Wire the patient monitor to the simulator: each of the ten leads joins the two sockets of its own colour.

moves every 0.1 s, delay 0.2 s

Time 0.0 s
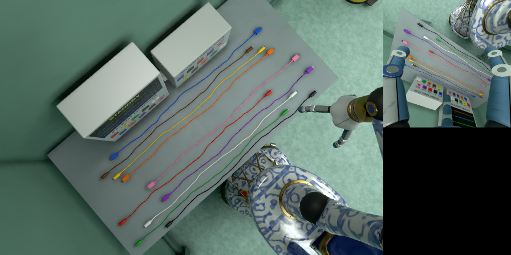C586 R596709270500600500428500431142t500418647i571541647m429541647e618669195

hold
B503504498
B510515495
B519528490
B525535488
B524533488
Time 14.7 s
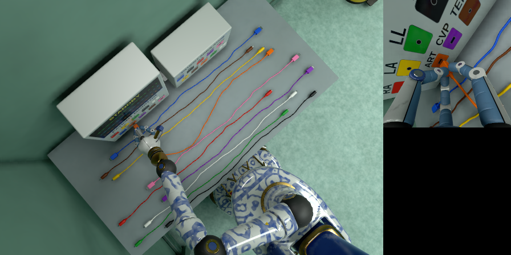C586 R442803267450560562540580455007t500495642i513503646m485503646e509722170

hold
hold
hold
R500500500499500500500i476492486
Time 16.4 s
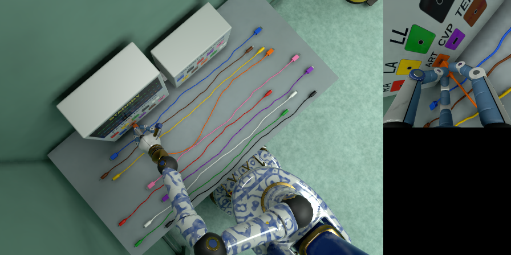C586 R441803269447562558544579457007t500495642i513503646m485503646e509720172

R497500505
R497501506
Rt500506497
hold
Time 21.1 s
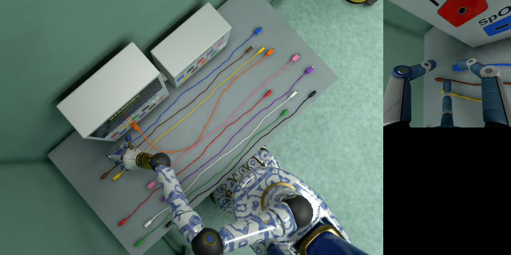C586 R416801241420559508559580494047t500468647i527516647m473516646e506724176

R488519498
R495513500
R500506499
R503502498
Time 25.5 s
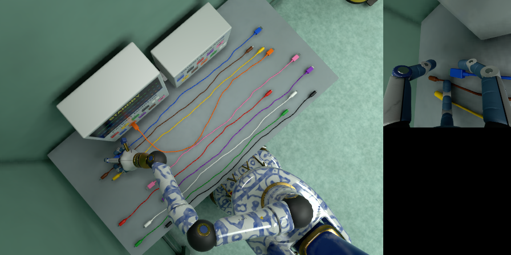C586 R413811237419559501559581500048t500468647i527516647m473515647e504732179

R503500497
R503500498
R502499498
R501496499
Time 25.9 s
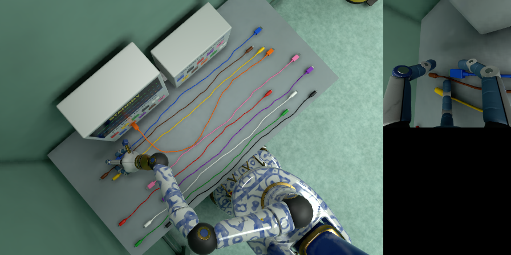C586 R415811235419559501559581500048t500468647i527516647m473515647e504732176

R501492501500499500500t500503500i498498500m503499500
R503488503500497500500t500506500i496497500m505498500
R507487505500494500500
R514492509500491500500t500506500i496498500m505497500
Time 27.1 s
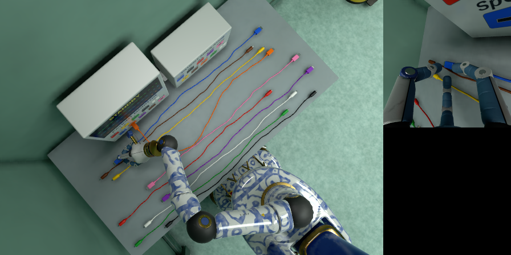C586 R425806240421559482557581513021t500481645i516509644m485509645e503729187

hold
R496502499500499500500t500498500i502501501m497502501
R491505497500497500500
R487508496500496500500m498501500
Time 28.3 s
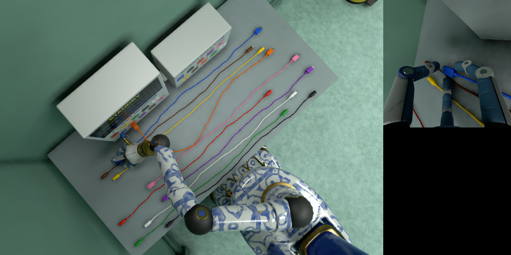C586 R418812238423559477556581517031t500476647i520512647m479511646e502735191

R500505500t500505500i500501499m500503500
Rt500503499i492498497m506501498
R500504500t500506497i487496495m510499495
Rt500508496i483495494m514497495
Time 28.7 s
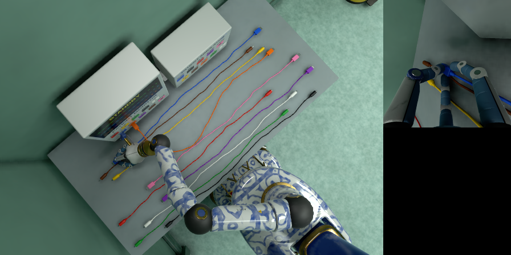C586 R418814238422559477556581517015t500487647i516505647m484504647e501737191

Ri484496493m515498494
hold
hold
R501497497
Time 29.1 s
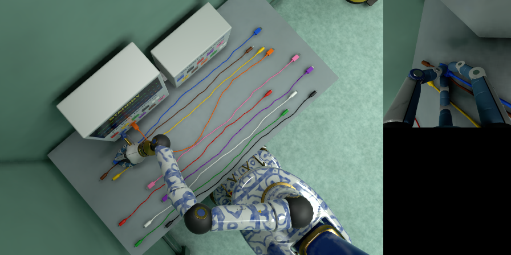C586 R418814238422559477556581517011t500491645i514503647m484502646e501737191

R503491495
R507480492500502500500
R510471490500504500500t500501499i489498495m511500496e507475481
R513467490500508500500i488497495m512500496e511471472
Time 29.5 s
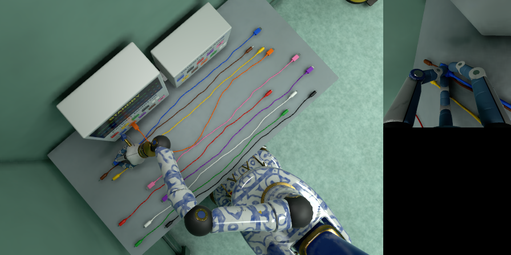C586 R419812237423559477556581517010t500492644i514504647m484503646e502736190

R515469492500513500500t500502499i487497494m513499495e514470468
R515478497500517500500t500504498i486496493m514498494e515474470
R513488502500519500500i485496493m515497494e513482473
R512493505500519500500t500502499i487496494m513498495e512488475
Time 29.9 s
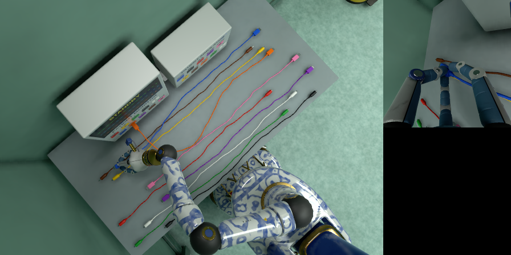C586 R425799233420559488558581509010t500492644i514504647m484503647e506724179

R512494505500519500500t500502499i486496494m514498494e512489476
R512494505500519500500i485495493m515497493e512491477
R511494505499520500500e513491478
R510495505500520500500e512493479
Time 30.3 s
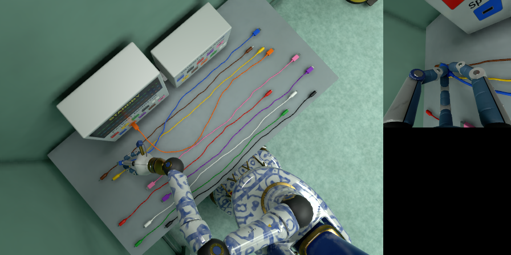C586 R430796236420558510558581493009t500493644i514504647m484503647e511717168

R509496506500520500500m515498494e511495481
R507498507500519499500e509497484
R505499508500519499500i485496493
R504499508500519500500
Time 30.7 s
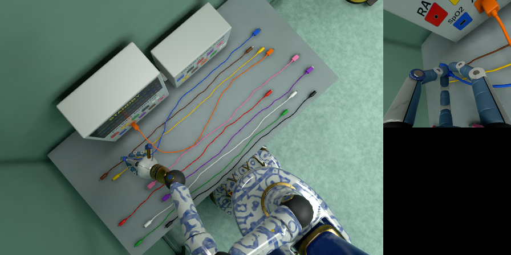C586 R435795239426559532554581476009t500493644i514504647m484503647e516714160

R504500508500520500500m515498493
R503501509500520500500e501504494
R503501509500519500500i486496494m514498494e500502498
R504500509500519500500t500499500i488497495m512500495
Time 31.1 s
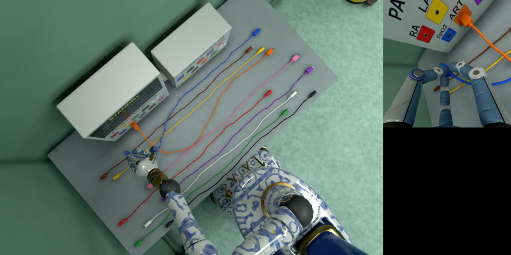C586 R437795243438559551545581462009t500493644i514504647m484503647e519714157

R504499509500519500500
R503501511500519500500e495493519
R500504512500518500500t500501500e491496523
R495511515500514500500
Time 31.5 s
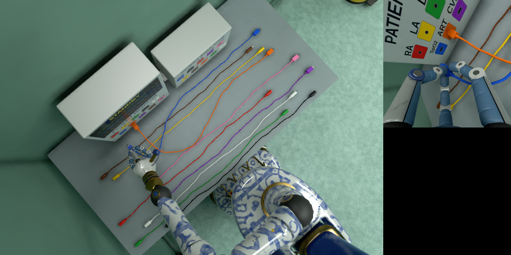C586 R439795247454559566533581451010t500492644i514504647m484503647e518713158

R491520516500509499500
R490520515e486516518
R493514511500501500500e490512513
R497507505i487497494m513499495
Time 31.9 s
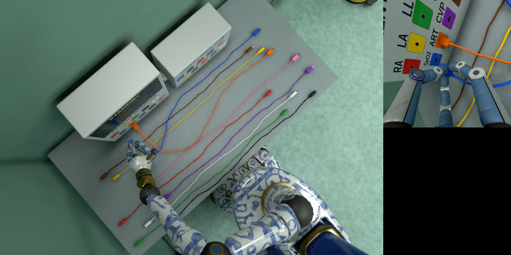C586 R437801253467559574524581446010t500492644i514504647m484503647e513716167

Ri488497494m512499495
R500500500
hold
Ri486496494m514498495
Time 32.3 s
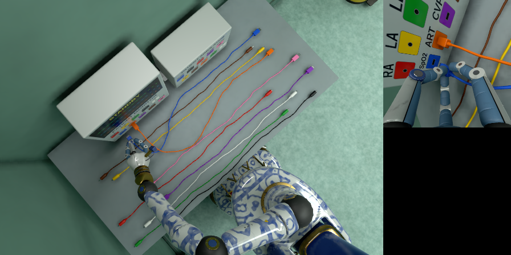C586 R435803255467559574524581446010t500492644i514504647m484503647e510719170

R498499500501500501500t500505497i481494490m518495491
R497498501503501501500t500506497i481493490m519495490
R496499502
R496500503502501500500
R496500504t500504498i481493489m520496490
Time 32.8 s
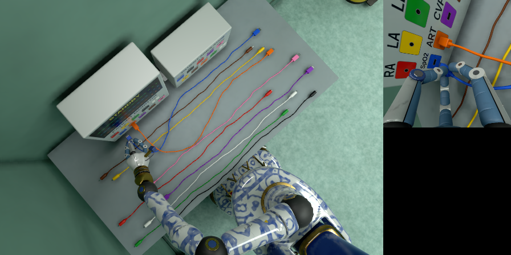C586 R435803255467557575523582448009t500493644i513504647m484502646e510720169

R497500505
R497499505
R496499504
R496499504
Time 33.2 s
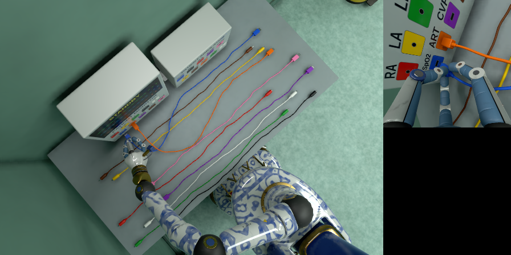C586 R433803257468556576523583449008t500494644i513504647m484502646e509722171

R497500505
R497500505
R498500503
R498500504t500504498i480493489m521495489
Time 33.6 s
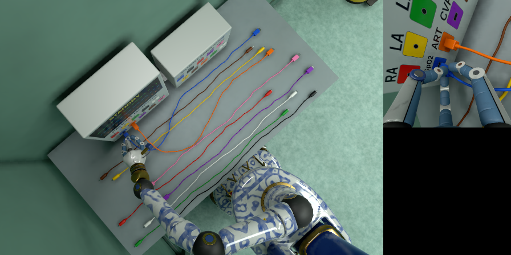C586 R432803259468556576523583449008t500494644i513504647m484502646e508722173

R497500505t500506497i478492487m523494487
R497500506t500507496i476490485m525493485
R498500507i475489484m526492485
R498500507t500505497i475490484
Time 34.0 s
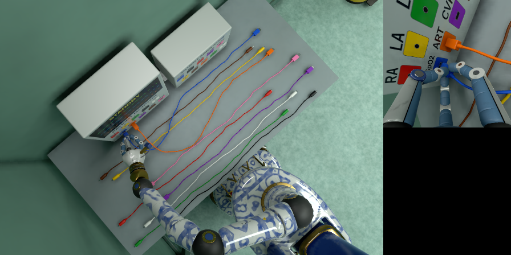C586 R431803259467556576523583449007t500495643i513504646m484503646e508722174

Rt500504498i475492485m525492486
R499501506
Rt500503499
hold
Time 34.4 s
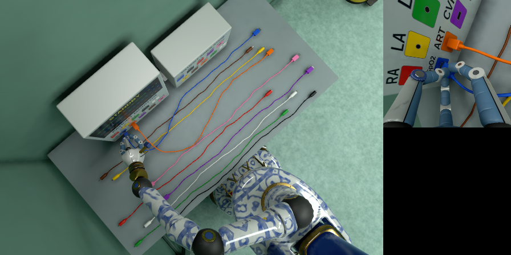C586 R430803260467556576523583449005t500497642i513503646m485503646e507722175

R499501505
R502500500i474492485
R505500495501499500500m525492485
R508501492502494500500i474493484
R511501491502490500500t500499501i480497490m521496490
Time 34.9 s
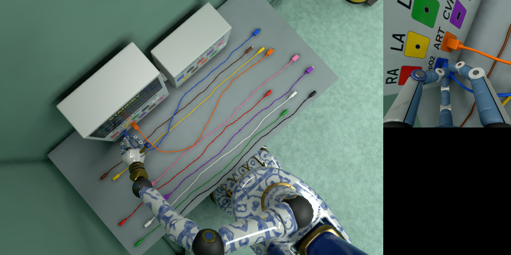C586 R430803260467556576523583449005t500497642i513503646m485503646e508722174

R508500494502493499500
R504500498501497499500i479497489m521496489
hold
hold
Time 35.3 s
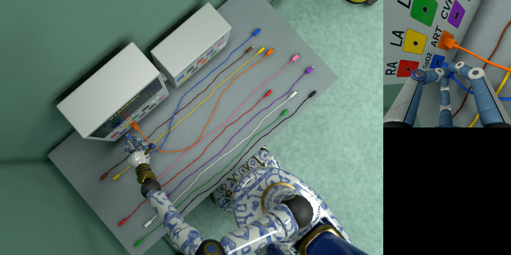C586 R434803257460554574528584453006t500496643i513503647m484503646e510724166

hold
R500499500501495498500t500498501i481498491m519497491
R500498499503490496500t500497501i482499491m518498492
R500498500503489495500i483500492m517498492
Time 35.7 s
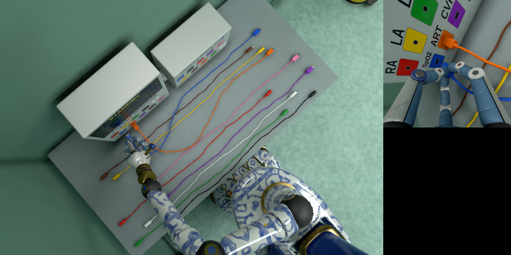C586 R434803257460554574529584454006t500496643i513503647m484503646e510724165

R499499502502492496500t500497501m516498493
R498500504501495498500t500502499i487497494m513498495
R496500504t500499500i491499497m509501497
R496499504t500501500i490498496m511500496
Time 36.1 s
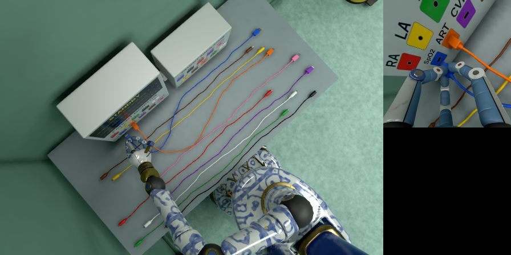C586 R433802257453555569540583461009t500492644i513503647m484503646e510726162

R496499505t500499501i491500497m509501497
R497500505i490499496m510500496
R497500504t500501499i489498495m511499495
Rt500502498i487497494m513497494
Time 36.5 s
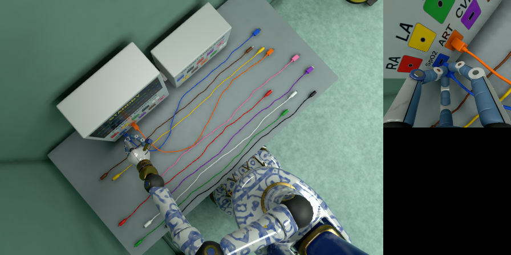C586 R432802259452554569540583462009t500493645i513503647m484504647e509726164

R499499501t500503498i486497493m514497494
hold
R500500501t500499501i489499496m511498496
R500500500t500499500i488498495m512498495
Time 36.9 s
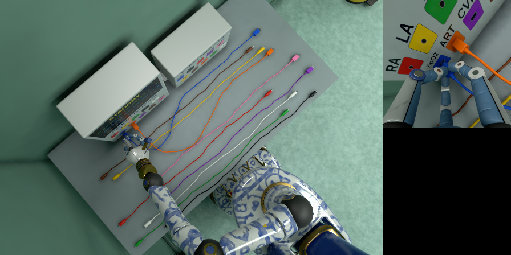C586 R431802260452554569540583462008t500494643i513502646m484504646e509726165

R501500499499500501500t500502499i486497493m515496493
R504501495497501503500t500504498i483495492m517495492
R507501493496502505500t500501500i487498495m513497495
R506499494497502505500t500501500i486497494m515496494
